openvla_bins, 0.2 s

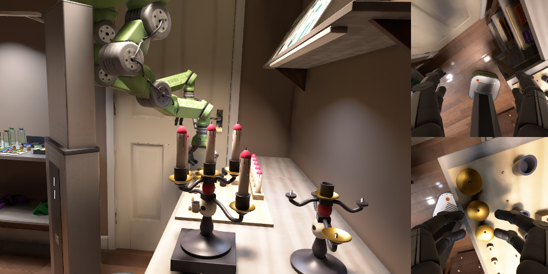R -18 131 1291, -4 98 17, 94 9 -32, 49, tips 19 -32 131, 18 32 131, -18 33 131, -18 -32 131. L -99 -68 1584, -4 98 17, 77 14 -62, 126, tips 18 74 147, 18 -74 147, -18 -74 147, -18 74 147. Base. Camera 1217, 4 -98 -17

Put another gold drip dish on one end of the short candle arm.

127 128 128 128 128 128 98 128 128 128 128 128 128 128 128 128 128 128 128 128 128 128 128 128 128 255 128 128 128 128 128 128 128 128 128 128 128 128 128 128 128
